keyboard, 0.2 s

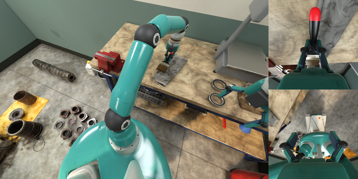R 330 332 117, 0 100 0, 36 0 -93, 96. L 240 527 560, 0 100 0, 85 1 -52, 19. Camera 595, 0 86 50, 100 0 0

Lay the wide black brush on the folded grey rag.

L> d26 f7 s21 e6 x19
